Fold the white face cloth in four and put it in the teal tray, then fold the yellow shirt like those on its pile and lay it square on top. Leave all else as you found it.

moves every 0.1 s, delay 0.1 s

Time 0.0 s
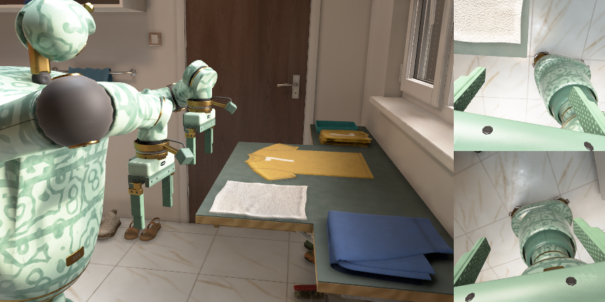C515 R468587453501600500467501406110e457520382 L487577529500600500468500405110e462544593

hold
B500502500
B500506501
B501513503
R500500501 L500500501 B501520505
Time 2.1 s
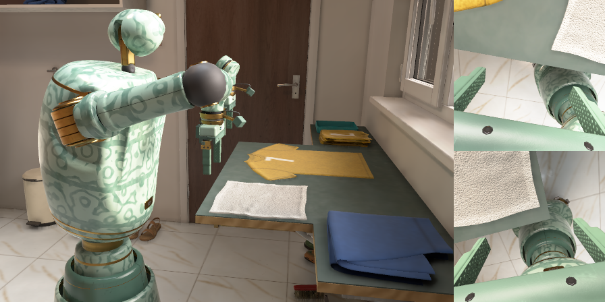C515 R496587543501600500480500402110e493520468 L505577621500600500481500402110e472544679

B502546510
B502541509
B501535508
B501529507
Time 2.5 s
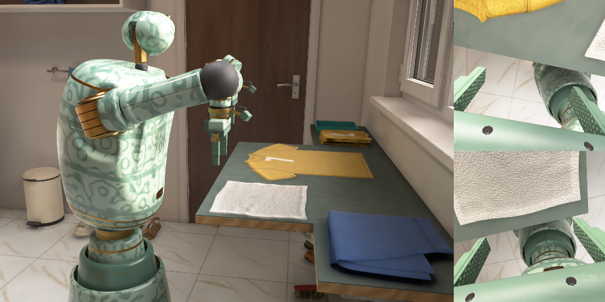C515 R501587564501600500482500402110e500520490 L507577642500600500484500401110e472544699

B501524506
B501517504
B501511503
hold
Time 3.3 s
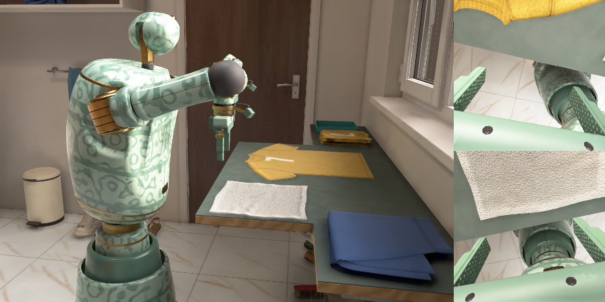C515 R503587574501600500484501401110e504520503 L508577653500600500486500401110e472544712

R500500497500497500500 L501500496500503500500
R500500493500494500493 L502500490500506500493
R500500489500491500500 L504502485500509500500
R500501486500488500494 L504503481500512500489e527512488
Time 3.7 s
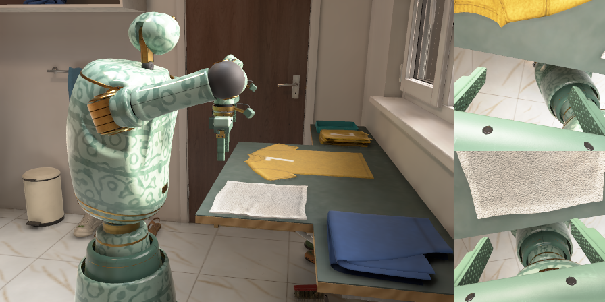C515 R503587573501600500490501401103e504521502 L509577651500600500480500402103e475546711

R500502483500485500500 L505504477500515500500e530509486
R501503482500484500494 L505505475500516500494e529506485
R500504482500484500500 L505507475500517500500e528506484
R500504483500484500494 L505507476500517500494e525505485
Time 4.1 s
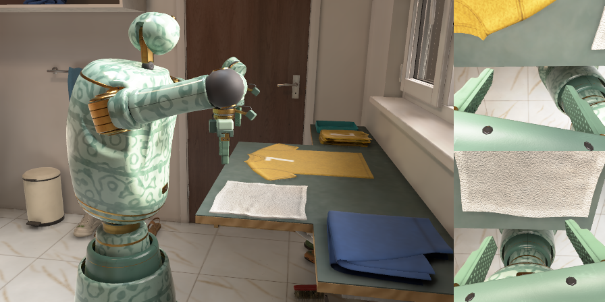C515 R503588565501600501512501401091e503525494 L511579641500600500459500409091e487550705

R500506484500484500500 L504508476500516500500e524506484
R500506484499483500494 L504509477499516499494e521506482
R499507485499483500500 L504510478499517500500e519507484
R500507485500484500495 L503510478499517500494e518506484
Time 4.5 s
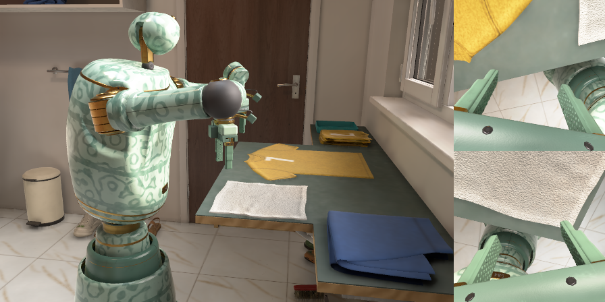C515 R503591558501600500535500407079e502530487 L513583631500600500438500422079e498553698

R500508485500484500500 L503511479500516500500e517506483
R500509485500483500494 L502512479500516500494e515506484
R499509487500483500500 L502513480499516500500e513506484
R499510487500484500494 L502513480499517499495e513508484
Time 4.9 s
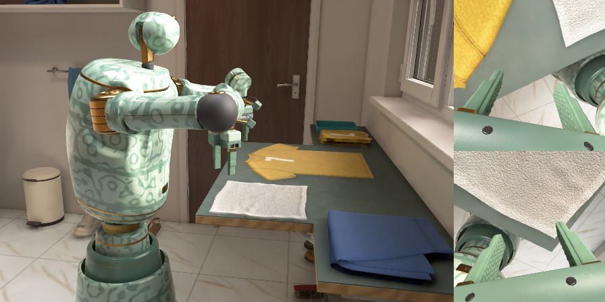C515 R504595552500600501557500418068e500536481 L515588622500600500421500439067e505555691

R499510488500484500500 L501513481500517500500
R499510488500483500494 L501514481500517500494
R499510488499483500500 L501514482499517500500
R499511489499484500494 L500514483499516500494
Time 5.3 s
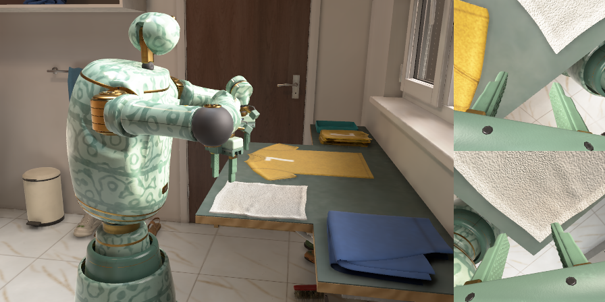C515 R503599547500600501575500434056e497543475 L516595614500600500408500460056e510560683

R499512489500484500500 L499515484500516499500
R498512489500484500496 L499515484500517499495
R498511490500484500500 L499515484500516500500
R498512491500485500497 L499516485499515500500
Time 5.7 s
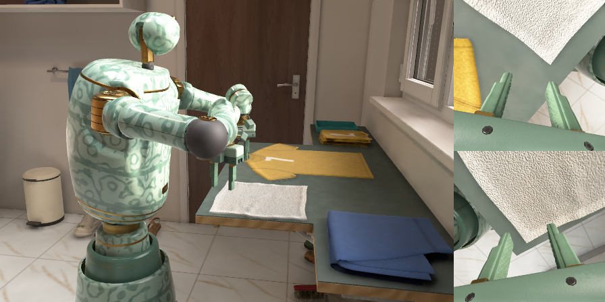C515 R503604542500600500589500454046e494549471 L516601607500600500401500484045e513567676

R499514491500486500500e491519492 L498518486499514500500e500516487
R498516492500487500500e491521493 L498520486500514500496e500514488
R498516493500488500500 L498520487500512499500
R499515494500489500497 L498518489499511499500
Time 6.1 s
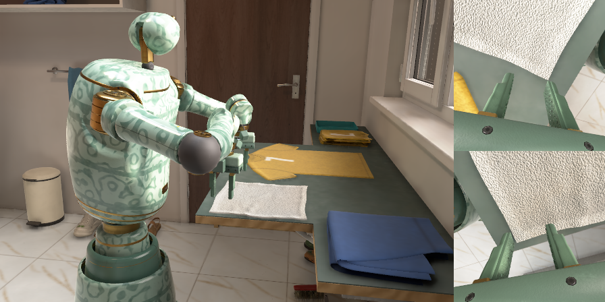C515 R502610539500600500596500473043e490557468 L515609601500600500400500505041e514574670

R499511496500492500500 L498514493499508500500
R499508497500494499500 L499510495500506500500
R499504499 L499505498
hold
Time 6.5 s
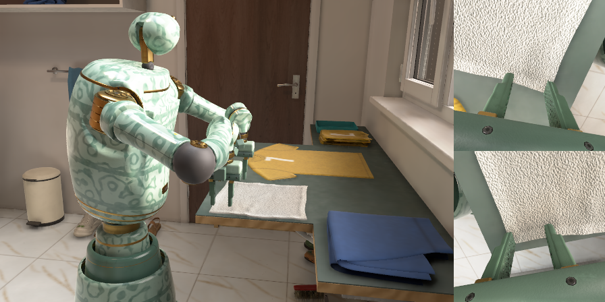C515 R502615537500600500599500484040e488562466 L515615598500600500401500516041e512580667

hold
hold
R499502500 L500502499
R499505501 L499505499
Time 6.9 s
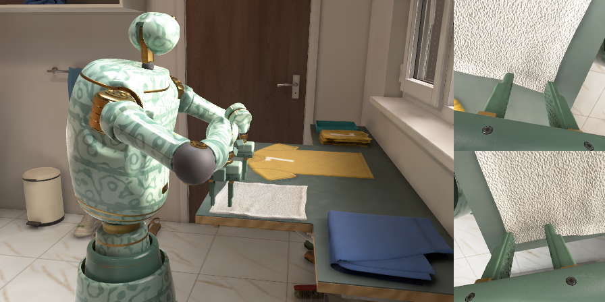C515 R502615537501600500599499484040e488562466 L514615598500600500401500516041e512581667

R500508502 L498508500
R500508502 L498508500
R499507502 L499507500
R499506501 L499506499
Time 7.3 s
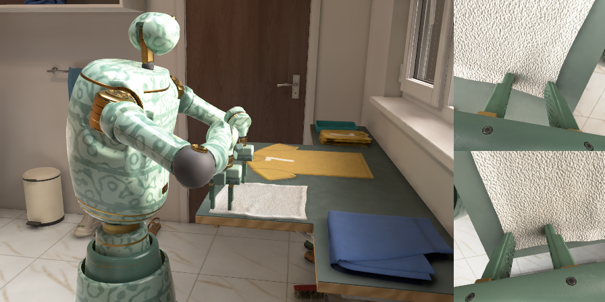C515 R502618538500600500599500484040e487564467 L514618598500600500401500516041e510583667

R499504501 L499504500
L499502500500500500497
hold
hold
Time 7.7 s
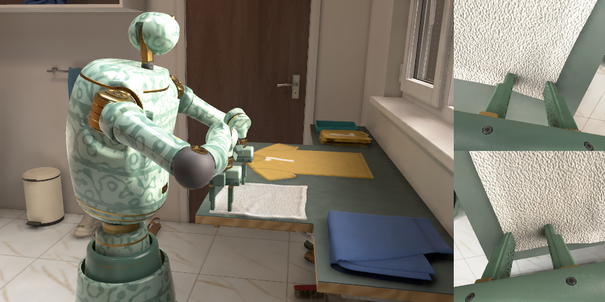C515 R502619538501600500599499484040e487565467 L514619598500600500401500516039e509584667

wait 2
R500503501500500501493 L500502500500500500494
R501503501500500501490 L501502500500500500490
R502502500501500500493 L502501500
R502502500501500500490 L503501499500500500491
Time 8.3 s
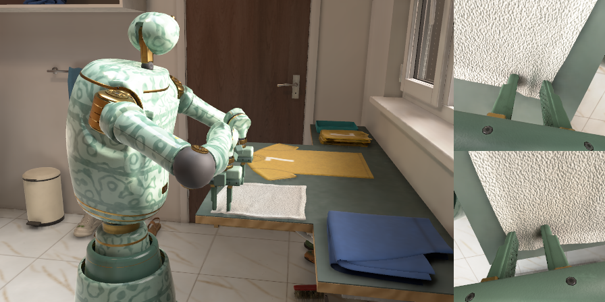C515 R502619538500600499599500484031e488565468 L514619598500600500401500516030e509584667

R502503500
R502502500500500500495 L502501500500500500495
R503502500 L503502499
R502502499500500500493 L503501499500500500494
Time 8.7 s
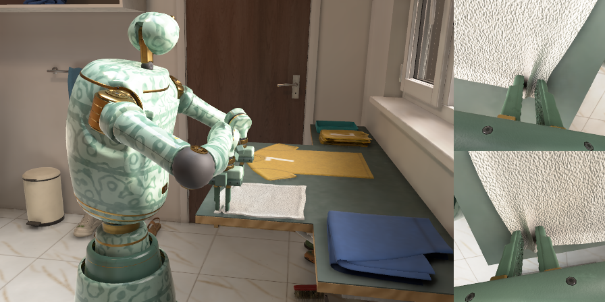C515 R503619538500600500599500484017e488565467 L515619598500600500401500516016e510584667

R503502499 L504501499
R503502499500500500496 L503501500499500500497
L504501500
R503502499 L503501500500500499495
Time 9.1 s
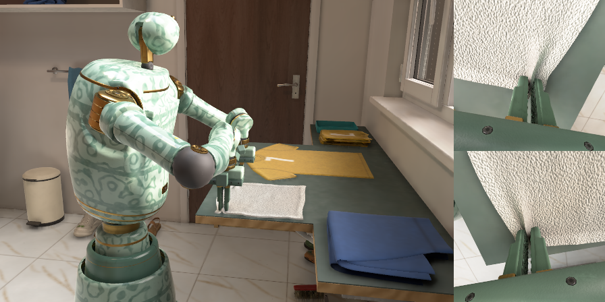C515 R504619538500600500599500484006e488565467 L516619597500600500401500516006e510584666

R504502499 L503501499
R504502499 L503501499
L503501500500500500500
R503502499
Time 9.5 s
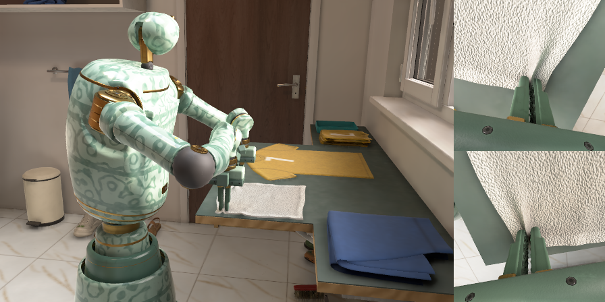C515 R504619538499600500599501484006e488565468 L516619597500600500401500516004e510584666

hold
hold
R503497499 L502496500
R504491499500500500500 L503490500500500500500e505493498
R505483499 L504483499500500501500e509487498
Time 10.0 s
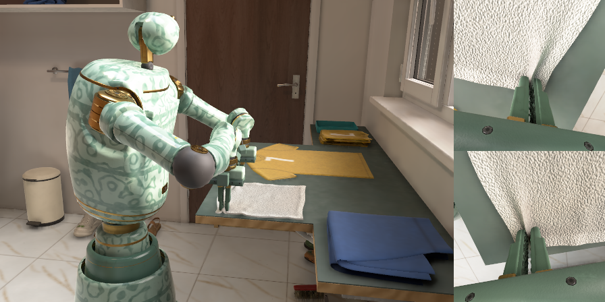C515 R504619538500600500599500484006e488564468 L517619597500600500401500516004e510584666

R506477499500500501500 L506478499501500502500e512481497
R508476498500500502500 L509476499501500502500
R512479498501500504500 L512478498501500503500
R517481497501500504500 L516481497500500504500
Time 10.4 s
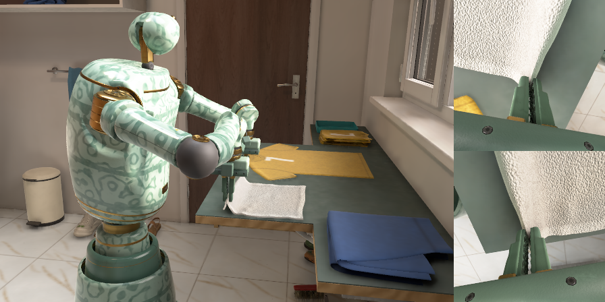C515 R507610537498600500599502484006e490558467 L519610597498600500401498516004e515577665

R521483497501500504500 L520483497500500505500e511478495
R523486497500500505500 L522486497501500505500
R523489497500500505500 L523488496501500505500
R523491496501500505500 L523491496501500505500
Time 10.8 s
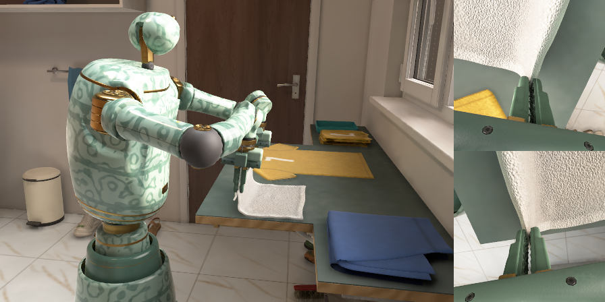C515 R516603536491600502598509484006e492553469 L527603596491600501402491515004e519568663

R522493496501500505500 L522493496501500504500e507486491
R518496496 L518496497500500503500e506488493
R513498498500500502500 L513497498500500503500e504493494
R507499499 L506499499
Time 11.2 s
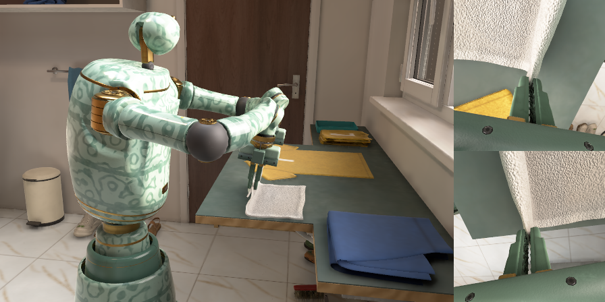C515 R525600534484599502598516485006e495551472 L537600594484599502402484515004e522562659

hold
hold
hold
hold
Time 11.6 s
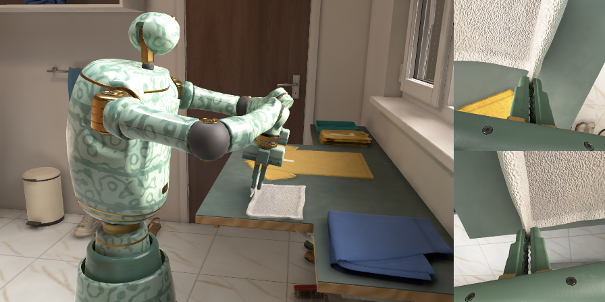C515 R527600534483599503597517485005e495551473 L538600594483598502403483515004e523562658

hold
hold
R504499499500500501500 L505499499500500501500
R510500498501500503500 L511499498500500503500
R518501497501500504500 L518500497501500504500
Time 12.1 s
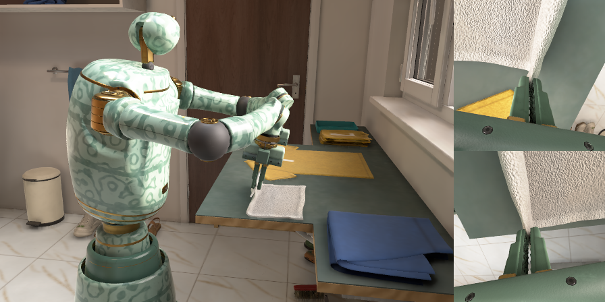C515 R527600534483598502597517485006e495551473 L539600594482598502403482515004e523562658

R523501497501500505500 L522502496501500505500e506490485
R525501496501500506500 L525502496501500506500
R525503496501500506500 L526502496501500506500
R525506495501500505500 L525506495501500505500
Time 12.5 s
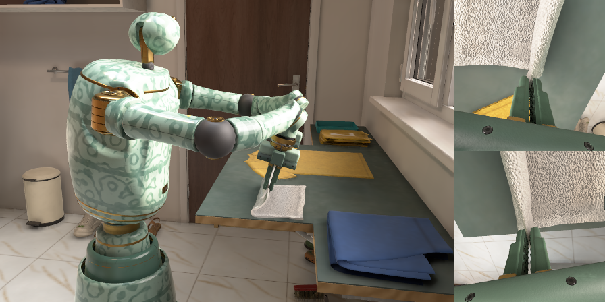C515 R536601532475597504596525485005e499551479 L548601592475597504404474515004e525559651

R524510496500500504500 L525510495501500504500
R522514496500500504500 L523513496501500504500
R519518497500500504500 L519517497501500504500
R515521498500500503500 L515521497500500503500
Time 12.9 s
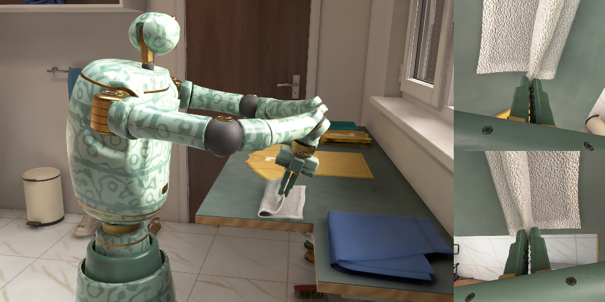C515 R547605530467594505593533485005e504552489 L559605590467594505407467515004e527558639

R511522498500500502500 L511522498500500502500
R507519499500500501495 L507519499
R503514499 L503515499
R501508500500500500500 L501508500500500500500
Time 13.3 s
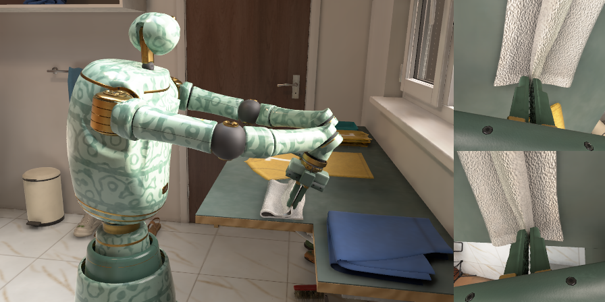C515 R552614529463593506592537486004e506557498 L564613589463593505408463514004e526562629

hold
L499500500
hold
hold
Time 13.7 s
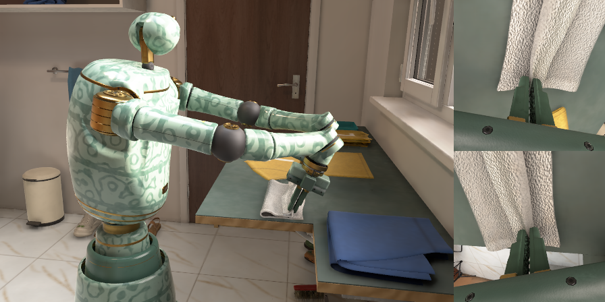C515 R552616529463593506592537486004e506558499 L564616589463593505408463515004e525563628

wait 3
L499499500
hold
hold
R497497500500500501500 L497497501501500502500
R495495501500500502500 L494494501
R493493501501500502500 L492492501501500503500
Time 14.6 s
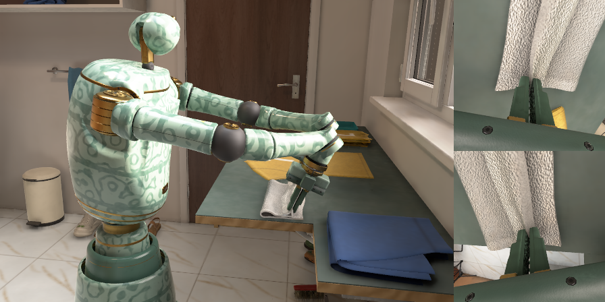C515 R552615529462593506591538485004e506558499 L563615589462592506409462514004e525563628

R491492501501500503500 L491492502500500503500
R492492501500500503500 L492493502500500503500
R494493501500500503513 L493494501500500502513
L497495500
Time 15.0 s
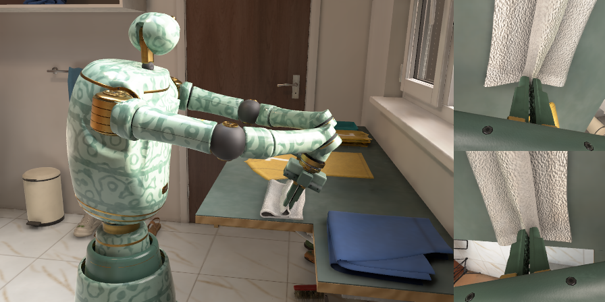C515 R549612530459591506590541486004e505557496 L560612590459591506410459514005e526561631

R500497500500500501530 L501497500500500501517
R502498500500500500500 L502498500
R502497500500500500516 L502497500500500500517
R501497500 L501496500
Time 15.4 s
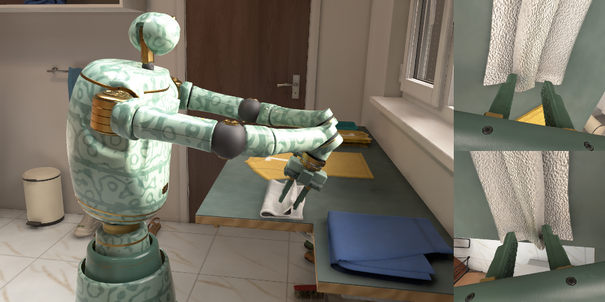C515 R549611530458591506590542486047e506556497 L561611590458591506410458514048e526560630

R500495500500500499500 L500495499
R500493500500500495500 L500494500500500496500
R500490500499500492500 L500491500499500492500
R499486500498500490500 L499486500498500490500
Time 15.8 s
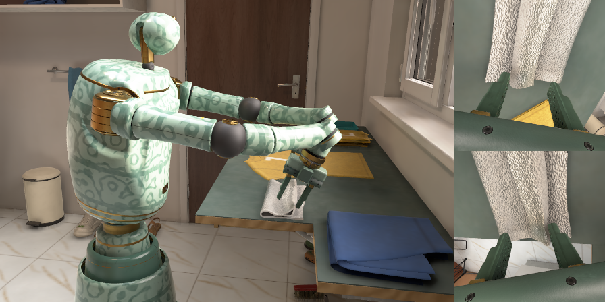C515 R550609530462592506591538486050e506555496 L561609590462592506409461514051e526559631

R498482500498500490500 L498482501498500490500e500500521
R497479500499500490500e493493481 L497479501498500490500
R496478500499500491500e494493484 L496478501498500491500
R497485500499500494500 L497485501499500494500
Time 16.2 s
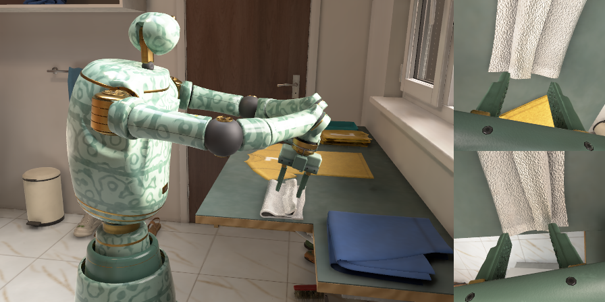C515 R549602530476597504596524485050e503552487 L561601590476597503404476515051e526559640

L498494500
hold
hold
R497501504500500499494 L495502498500500499493
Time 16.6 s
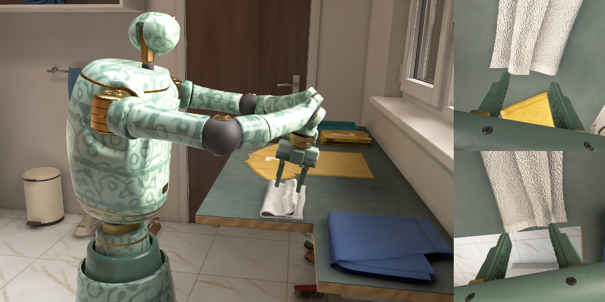C515 R549599530480598503597520485050e502551485 L560599590480598503403479515051e526558643

R494504507500500497481 L490504495500500497480
R492509510499500494500 L486508493499500494500
R491512512499500492486 L484511491498500493487
R491514512499500492500 L484514491498500492500
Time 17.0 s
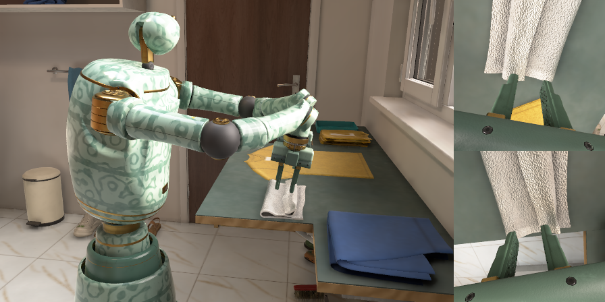C515 R546602533486599502598514485018e501552484 L556601588486599502402485515018e526560645

R492515511499500492490 L487515491499500492490
R495516509499500492500 L491516492499500492500
R497517508499500493500 L493517493499500493500
R498519506499500496500 L495519494499500496500
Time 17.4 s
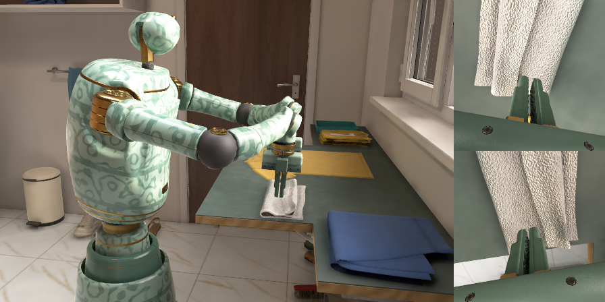C515 R544609537498600501599502484003e499558482 L551608584497600500401497515005e523567648

R499519505 L497519495
R500516503500500499500 L499516497
R500511502 L499512499500500499500
R499505501 L499506499
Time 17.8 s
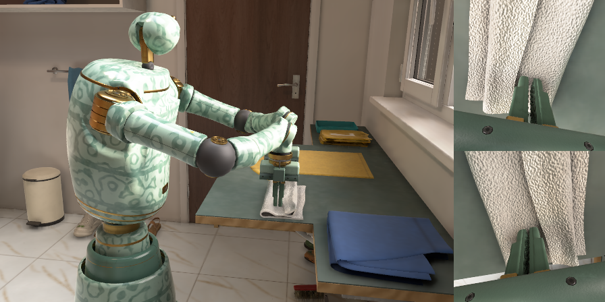C515 R544616539500600500599500484003e499563483 L550616582499600500401499515005e521573647

hold
hold
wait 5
R503499499 L503500500
R508499498 L507500499
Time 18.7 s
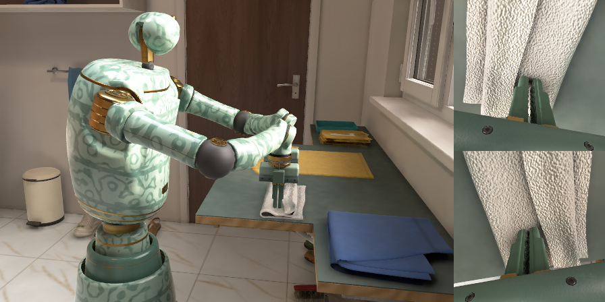C515 R544617539500600500599500484003e498564483 L550617582500600500401500515005e521575647

R511499498 L511500498
R513499498 L513500498500500500497e500502490
R514498498 L514499498
R514498499 L513498497500500500507
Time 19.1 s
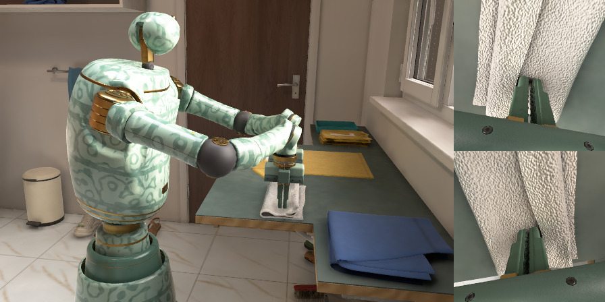C515 R548617538500600500599500484003e499564485 L555617581500600500401500515000e521575644

R513497498 L514496498
R513495498 L513495498
R511495498 L512495498
R509496499 L509495498
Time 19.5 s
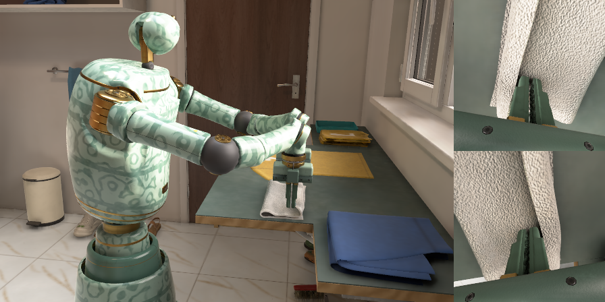C515 R554616538500600500599500484003e501563488 L561616581499600500401499515004e522573640

R505497500
L501498500
hold
hold
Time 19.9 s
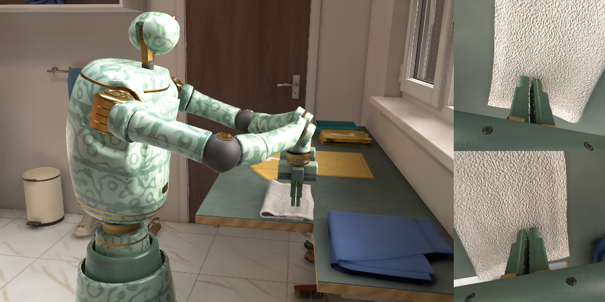C515 R556615537500600500599500484003e502562490 L563615580500600500401500515004e522572638

R495501500 L495500501
R490501501 L489501502
R487502502 L487503502
R488504502 L488504502
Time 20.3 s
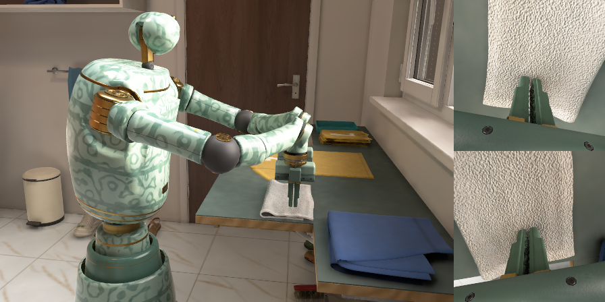C515 R554615538501600500599499484003e501563489 L560615580500600500401500515004e522573640

R490506501 L491507502
R492507501 L493508501
R493505502 L494505500
R494502501 L495501501
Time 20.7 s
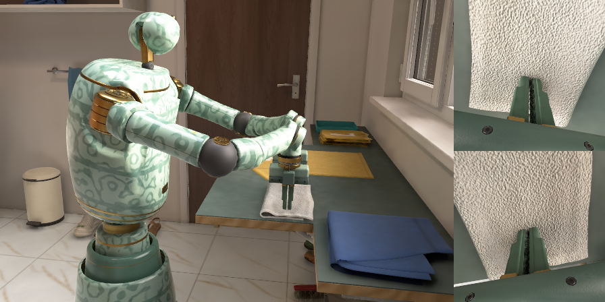C515 R550618538501600500599499484003e500564486 L557618581500600500401500515004e521575642

R493500501 L495500501
R493500501 L495500501
R493500501 L495500501
R494500501 L495500501
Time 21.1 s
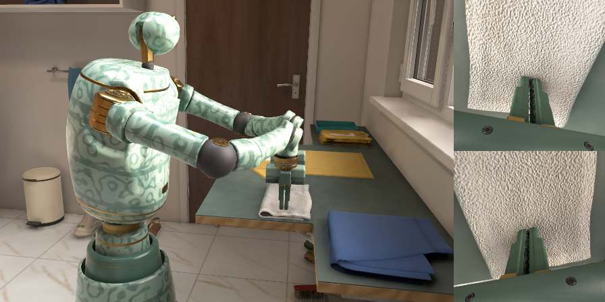C515 R548618539501600500599499484003e499564485 L555618581500600500401500515004e521575643

R496500501
hold
hold
R496500500 L498499500
R494500501
